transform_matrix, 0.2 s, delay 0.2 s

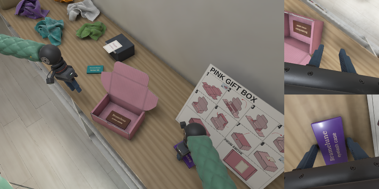R 738 -419 14, 0 0 -100, 94 -34 0, 75. L 620 166 148, 6 -37 -93, -14 92 -37, 40. Base. Camera 310 -502 1037, 45 36 -82, 63 -78 0
right matrix: 0.338 0.941 -0.003 0.738 0.941 -0.338 0.000 -0.419 -0.001 -0.002 -1.000 0.014; gripper: 0.075
left matrix: -0.989 -0.137 0.058 0.620 -0.149 0.917 -0.370 0.166 -0.002 -0.375 -0.927 0.148; gripper: 0.040
base: 0.000 0.000 0.000

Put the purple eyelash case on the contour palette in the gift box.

right matrix: 0.338 0.941 -0.003 0.738 0.941 -0.338 0.000 -0.418 -0.001 -0.003 -1.000 0.025; gripper: 0.057
left matrix: -0.989 -0.137 0.057 0.620 -0.149 0.917 -0.371 0.166 -0.002 -0.375 -0.927 0.147
